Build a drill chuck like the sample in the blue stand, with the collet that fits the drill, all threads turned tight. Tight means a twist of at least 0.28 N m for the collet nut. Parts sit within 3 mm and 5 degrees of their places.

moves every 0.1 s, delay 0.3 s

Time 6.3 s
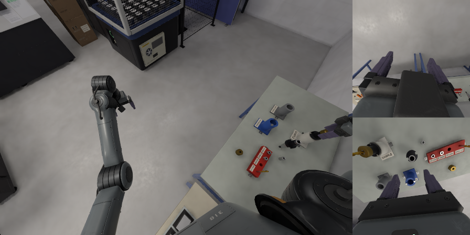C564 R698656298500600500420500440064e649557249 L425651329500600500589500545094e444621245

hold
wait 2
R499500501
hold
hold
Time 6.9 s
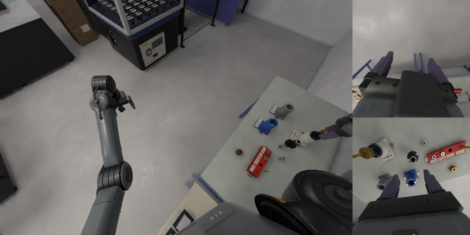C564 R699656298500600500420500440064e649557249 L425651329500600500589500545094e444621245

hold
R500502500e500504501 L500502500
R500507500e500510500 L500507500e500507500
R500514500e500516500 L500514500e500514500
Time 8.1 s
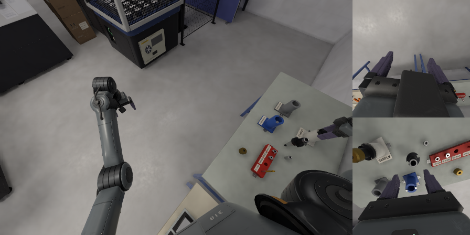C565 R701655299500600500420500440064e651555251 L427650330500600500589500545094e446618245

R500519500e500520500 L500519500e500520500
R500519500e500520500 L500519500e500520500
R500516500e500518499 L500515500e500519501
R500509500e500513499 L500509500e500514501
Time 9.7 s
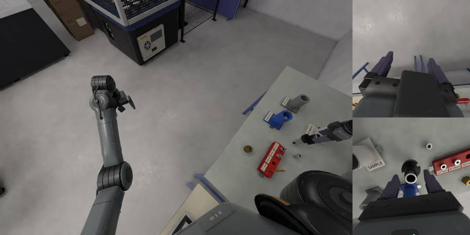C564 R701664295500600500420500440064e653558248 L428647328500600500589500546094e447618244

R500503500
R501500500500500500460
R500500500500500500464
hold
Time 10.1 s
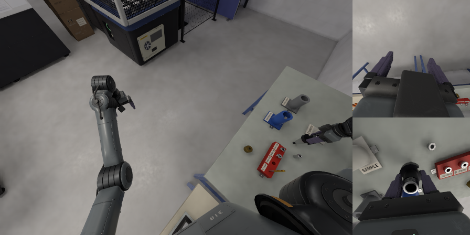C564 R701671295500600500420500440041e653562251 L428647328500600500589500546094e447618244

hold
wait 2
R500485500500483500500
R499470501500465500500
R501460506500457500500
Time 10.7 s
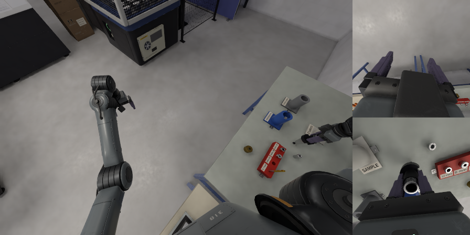C564 R701671295500600500420500440035e653562251 L428647328500600500589500546094e447618244

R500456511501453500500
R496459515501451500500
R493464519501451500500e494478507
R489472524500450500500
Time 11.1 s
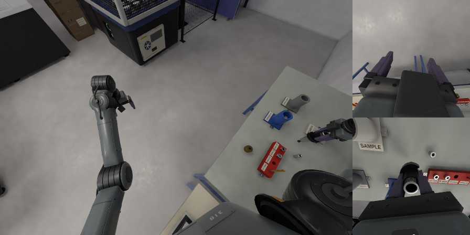C564 R700659297500600499462499408035e652554251 L428647328500600500589500546094e448618244

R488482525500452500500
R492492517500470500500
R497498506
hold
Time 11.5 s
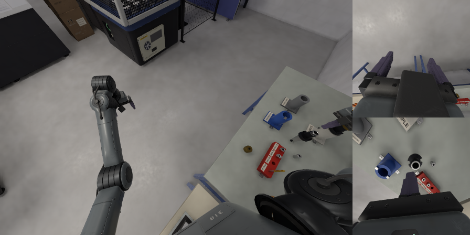C564 R697645306500600500537500407000e649544254 L428648328500600500589500546094e447618244

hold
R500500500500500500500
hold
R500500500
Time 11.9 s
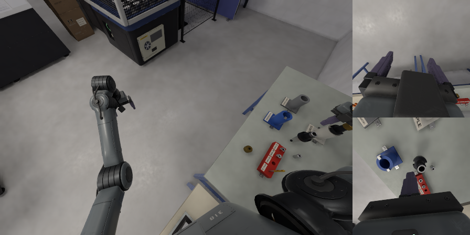C564 R695643308500600500552500415000e648542257 L428648328500600500589500546094e447618244

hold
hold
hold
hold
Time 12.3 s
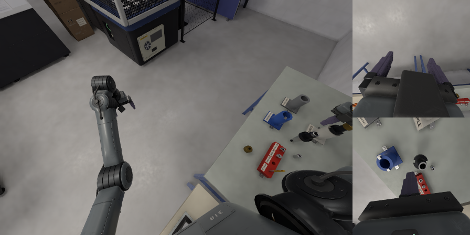C564 R695643309500600500552500415000e648542257 L428648328500600500589500546094e447618244

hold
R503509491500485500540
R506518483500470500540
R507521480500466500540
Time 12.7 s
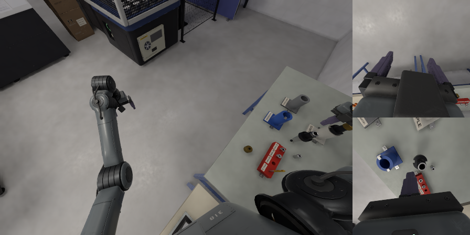C564 R695643309500600500552500415000e648542257 L428648328500600500589500546094e447618244

R507518482500469500540
R504511489500482500540
R501505496500494500540
R500502500
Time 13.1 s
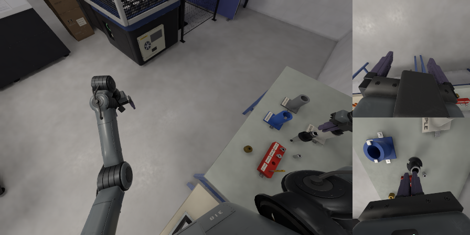C564 R698651302500600500582500443016e648541256 L428648328500600500589500546094e447618244

hold
hold
hold
hold
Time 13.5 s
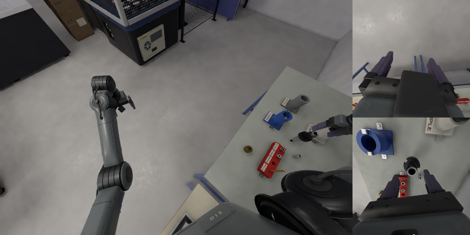C564 R699653300500600500588500453063e648542256 L428648328500600500589500546094e447618244

R501500500
R501500499
hold
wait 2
R501512500
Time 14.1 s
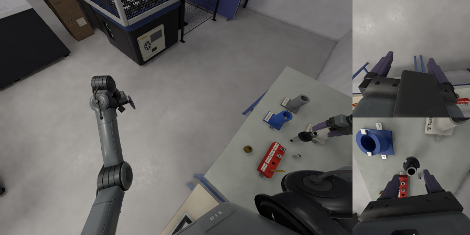C564 R699653300500600500588500452063e648542256 L428648328500600500589500546094e447618244

R501524499
R500532500501500500500
R500532500501500500460
R500527500500500500460
R500519500500500500460
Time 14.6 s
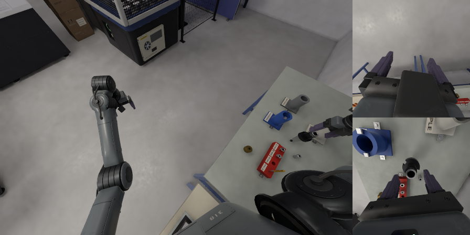C564 R699658299500600499588500452063e649545258 L429647330500600500589500545094e447618246

R500510500
R500503500500500500460
R500500500500500500464
hold
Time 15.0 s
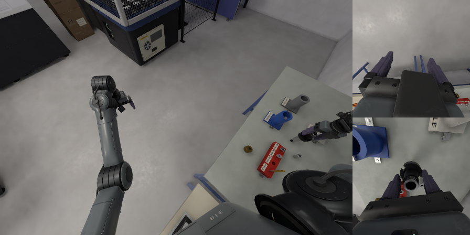C564 R699670299500600500588500452049e649553261 L428647328500600500589500546094e447618244

hold
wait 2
R500496500
R500492500
R502485500
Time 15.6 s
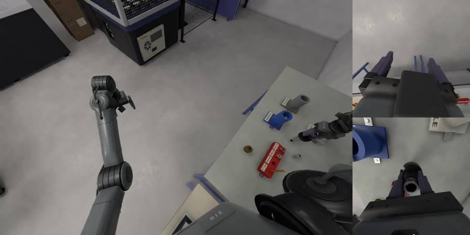C564 R699671299500600500588500452036e649553261 L428648328500600500589500546094e447618244

R504480501
R504485501
R502489500
hold
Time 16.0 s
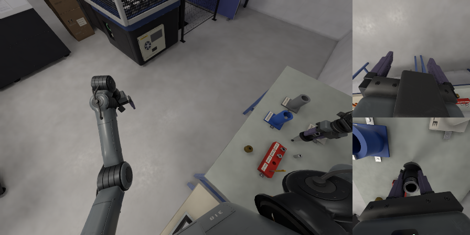C564 R699668299499600500588500452036e649552260 L428647328500600500589500546094e448618244

hold
hold
R501496501
R502496502
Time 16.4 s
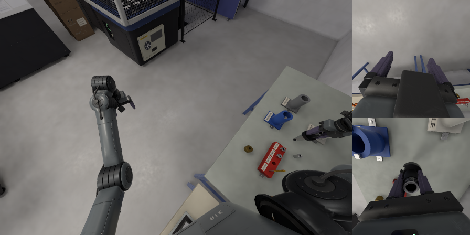C564 R699666299500600500588500452036e649549259 L428647328500600500589500546094e448618244

hold
hold
hold
R501482501500506500500
R501468503500512500500
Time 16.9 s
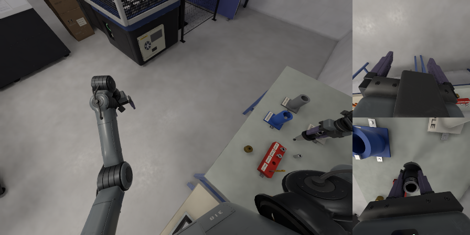C564 R699666300499600500588501452036e649550260 L428647328500600500589500546094e448618244

R501460507501516499500e500483489
R497459512500519500500
R493460519500521500500
R491463524501522500500
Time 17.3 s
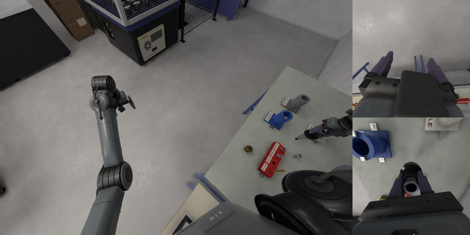C564 R699662300499600500585501447036e649546258 L428647328500600500589500546094e448618244

R489469530501522500500
R488475534500521500500
R486482537500518500500
R485486539501516500500
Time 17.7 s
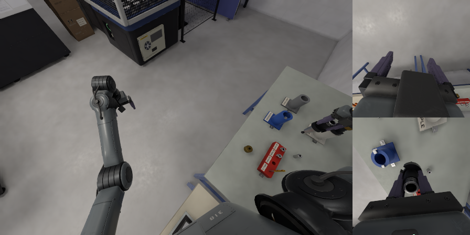C564 R696644307500600500562500422036e648541256 L428648328500600500589500546094e448618244

R485489539501516500500
R486493537500517500500
R488501530500520500500
R491508521501521500500e493512519
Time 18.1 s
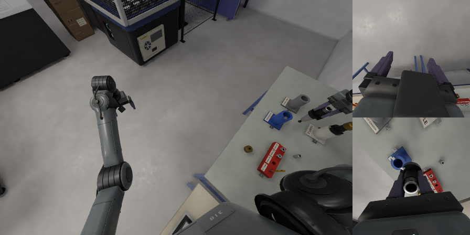C564 R689637323500600500537500407036e646544265 L428648328500600500589500546094e448618244

R496506511501513501500e495503510
R500500504e497498505
Re499496501
R501494502500500499500
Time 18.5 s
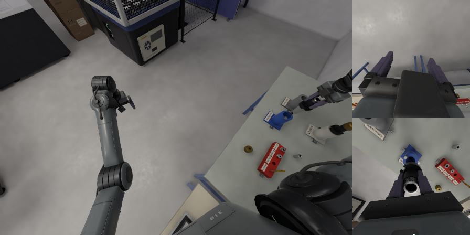C564 R684639335500600500508500400036e642551276 L428648328500600500589500546094e448619244

hold
hold
R502508499500499500500
R503521497500498500500
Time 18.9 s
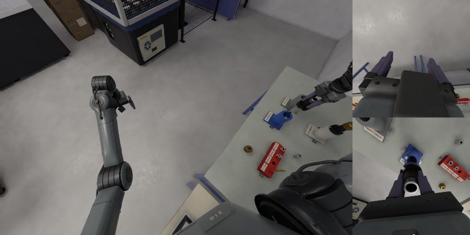C564 R683640336500600500504500400036e641551277 L428648328500600500589500546094e448618244

R502531497
R502533500
R501530502
R501525502
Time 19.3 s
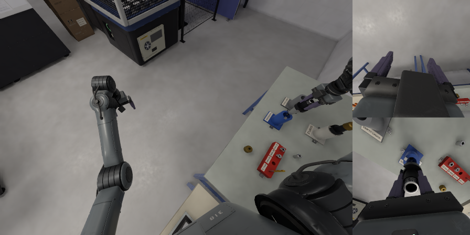C564 R684646336500600500505500400036e642554277 L428648328500600500589500546094e448619244

R501518501
R502511501
R502507502
R502506502
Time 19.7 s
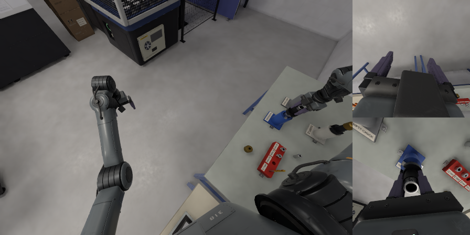C564 R684661335500600500506500400036e642564279 L428648328500600500589500546094e448618244

R501505502
hold
hold
hold
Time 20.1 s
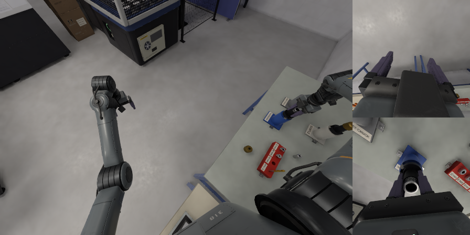C564 R684666335500600500506500400036e641565280 L428648328500600500589500546094e448618244

R501500500500500500514
hold
hold
hold
hold
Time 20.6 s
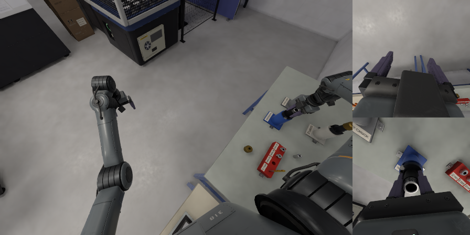C564 R684667336500600500506500400036e641565280 L428648328500600500589500546094e448618244

hold
hold
hold
hold
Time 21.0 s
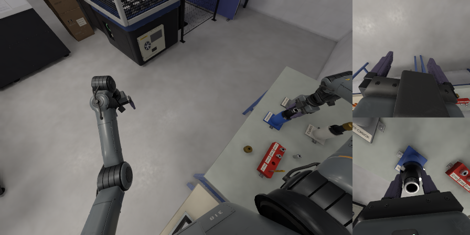C564 R684667336500600500506500400050e641565280 L428648328500600500589500546094e447619244

hold
R499500500
hold
R499500499
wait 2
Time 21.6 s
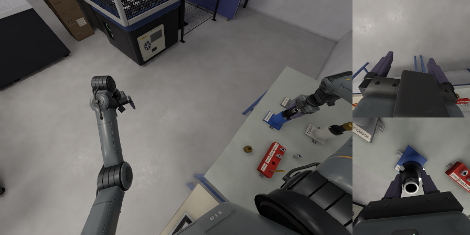C564 R684667336500600500506500400050e641565280 L428648328500600500589500546094e447619244

hold
R500492500500496500500
R500484500500492500500
R500480501500491500500
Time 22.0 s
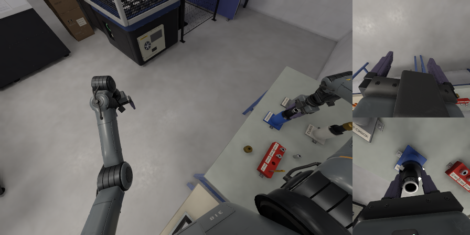C564 R684667335500600500506500400050e641566280 L428648328500600500589500546094e447618244

R500478499500488500503
R500470496500478500500
R502465491500469500500
R504477478500466500500
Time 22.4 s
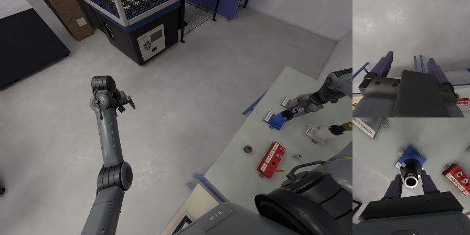C564 R684662335500600500515500401050e642564279 L428648328500600500589500546094e447619244

R504495465500466500500
R505510456500468500500
R507520451500471500500
R507527449500474500500
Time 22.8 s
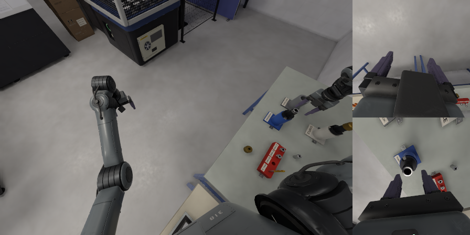C564 R685649331500600501554500416053e643548273 L429647330500600500589500545094e447618246

R507531448500477500500
R506533449500480500500
R506533450500482500500
R507534451500480500500
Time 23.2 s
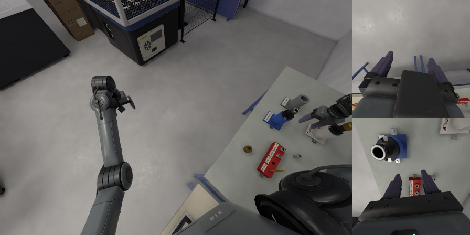C564 R687657310500600501586500450053e645540263 L428648328500600500589500546094e447618244

R507535452500477500500
R505533458500473500500
R504527469500470500500
R503519481500475500500
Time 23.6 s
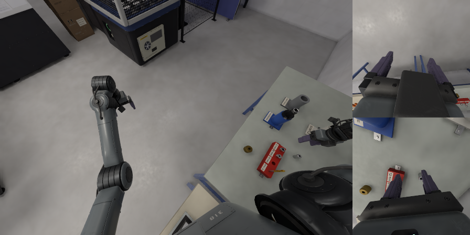C564 R690673287500600500598500479053e647543260 L428648328500600500589500546094e447619244

R502510492500487499500
hold
R500501501
hold
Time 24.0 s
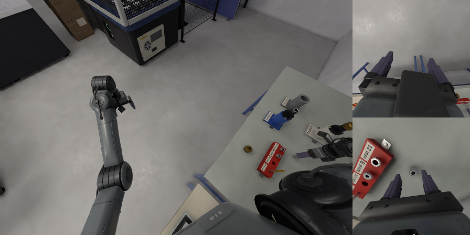C564 R692684274499600500599501516053e648552263 L428648328500600500589500546094e447618244

hold
hold
R502507502
R503514503500500500460
R502516502500500501460
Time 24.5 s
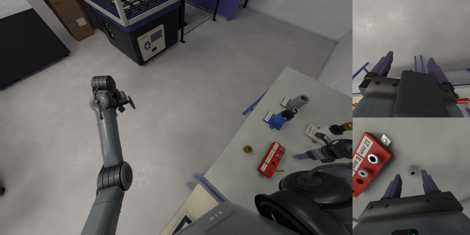C564 R692686273500600500597500523053e648552264 L428648328500600500589500546094e447619244

R501513500500500500460
R500507499
R500502500
R500500500500500500461
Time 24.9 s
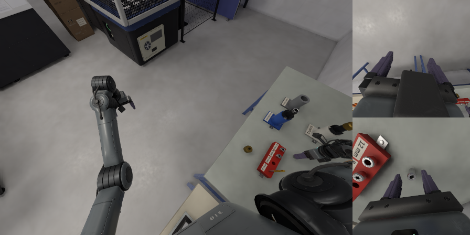C564 R693691274499600500597501523053e648558265 L428648328500600500589500546094e447618244

R500500500
hold
hold
R500486501
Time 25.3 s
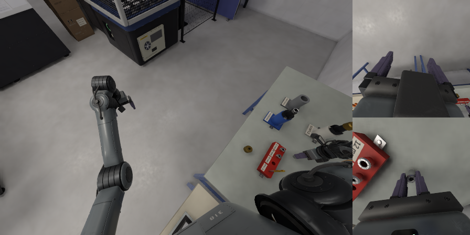C564 R693692273500600500597500523024e648560266 L428648328500600500589500546094e447619244

R500472505
R500460515
R497456525
R495456533e493468494
R494460538
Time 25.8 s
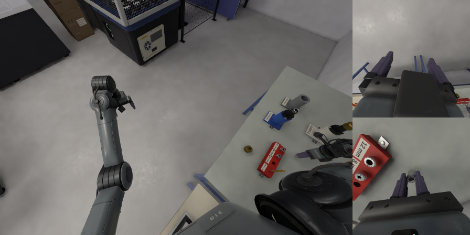C564 R693686274500600500597500523024e648554264 L428648328500600500589500546094e448618244

R494463542
R494465544
R494468546
R494470546
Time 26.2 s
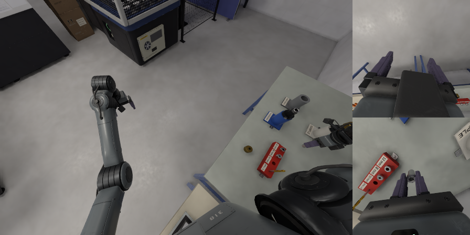C564 R691667288500600500597500523024e645539262 L428647328500600500589500546094e447618244

R494471547
R493473549
R492478550
R493484548
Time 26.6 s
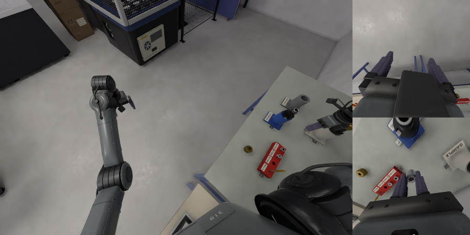C564 R688652308500600500597500523024e641534267 L428647328500600500589500546094e447618244

R495498536
R497511522
R498512509
R500506502
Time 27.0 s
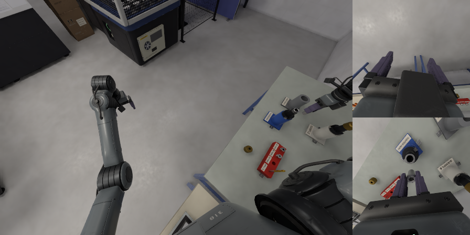C564 R685642330500600500597500523024e636536277 L428647328500600500589500546094e447618244

hold
hold
hold
R500500500
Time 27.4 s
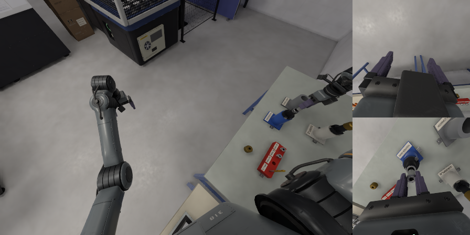C564 R684646336500600500597500523024e636541281 L428647328500600500589500546094e447618244

R500502501
R499504502
R499504501
R500504500
R500505500
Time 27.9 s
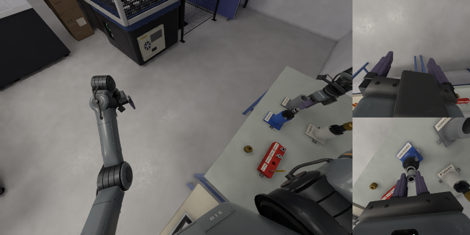C564 R684647336500600500597500523024e636542281 L428647328500600500589500546094e447618244

R500505500
R500504500
R500504500
R500505500
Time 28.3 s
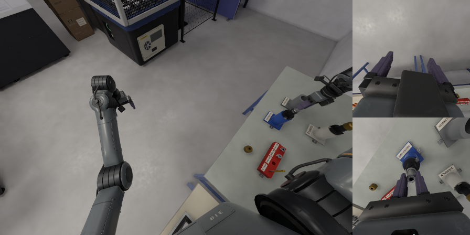C564 R684649336500600500597500523024e636543282 L428647328500600500589500546094e447618244

R500505500
R500505500
R501505500
R501504500
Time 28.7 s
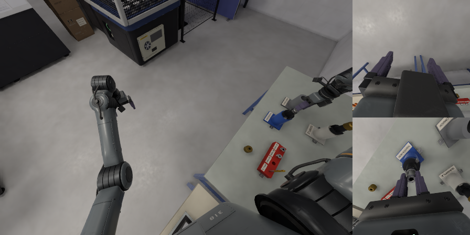C564 R684651336500600500597500523024e636544282 L428647328500600500589500546094e447618244

R500504500500500500515
R500504500
R500503500
hold
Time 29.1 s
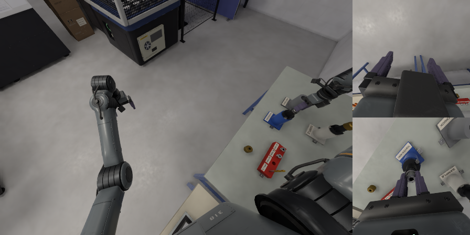C564 R684654336500600500597500523024e636546282 L428647328500600500589500546094e447618244

hold
hold
hold
hold
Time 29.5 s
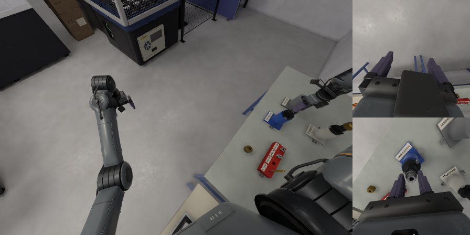C564 R684655336500600500597500523039e637547282 L428647328500600500589500546094e447618244

hold
R499486499500493500500
R495474497500484500527
R483476487500474500500
R468489474500467500500
R461505468500470500500
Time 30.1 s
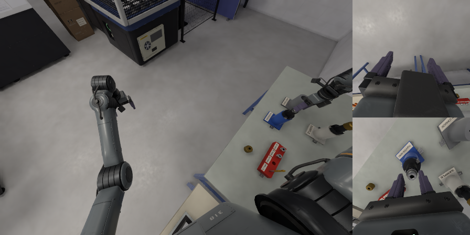C564 R684650336500600500595500531039e636545282 L428647328500600500589500546094e448618244

R460518468500477501500
R460525468500481501500
R461527469500483500500
R461528470499483500500
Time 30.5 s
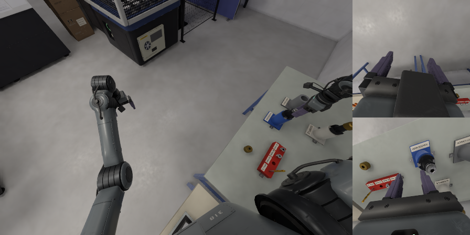C564 R670648324500600501573499568054e632528277 L428647328500600500589500546094e447618244

R462529470499482500500
R462529470500480501500
R462529470500480501500
R462529470500481500500
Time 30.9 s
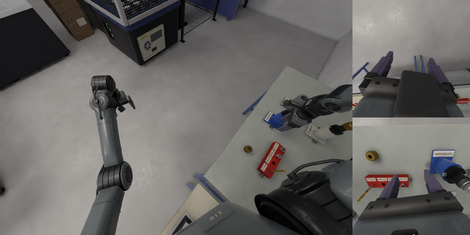C564 R652661311500600500551500586066e630525276 L428647328500600500589500546094e447618244

R462529470500481500500
R463529470500481500500
R464528471500481500500
R470522477500485500500
